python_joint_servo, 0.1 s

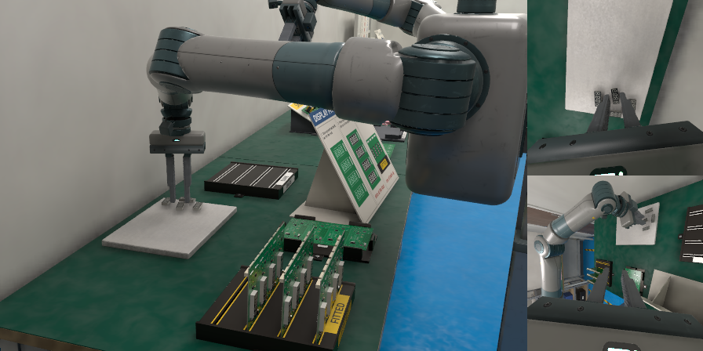R joints 111 64 -93 113 -45 67 46, 510 -199 368, -1 71 -71, 1 -71 -71, 30. L joints 94 0 -116 60 -73 69 -6, 705 -42 48, 0 0 -100, 89 46 0, 24. Torso joints 668. Base. Camera -68 1005 516, 44 -85 -30, -89 -46 1
right.servo_j([1.939, 1.119, -1.618, 1.970, -0.784, 1.175, 0.800])
right.gripper.move(0.030)
left.servo_j([1.639, -0.004, -2.026, 1.050, -1.273, 1.213, -0.104])
left.gripper.move(0.024)
torso.move(0.668)
base.move(0.000, 0.000, 0.000)

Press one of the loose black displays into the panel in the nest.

left.servo_j([1.622, -0.009, -2.030, 1.035, -1.279, 1.206, -0.111])
